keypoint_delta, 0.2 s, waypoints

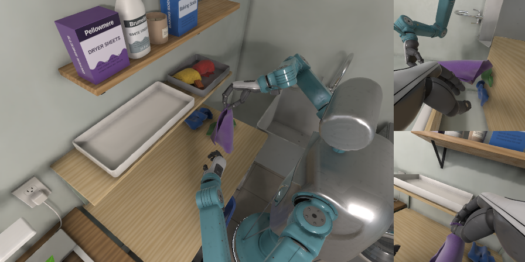R 138 550 616, -45 85 -29, -82 -27 50, 0, tips 17 43 122, 21 57 124, 5 56 124. L 67 712 464, -32 69 65, -61 38 -70, 24, tips 15 -28 124, 21 -66 125, 4 -67 125. Base. Camera 1787, 2 75 66, 100 -3 0

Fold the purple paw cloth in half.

R500500500502501500502502500t500512495i499490496m500497499 L526511506478470522497476519t500500500i500500500m500501499 B500501500
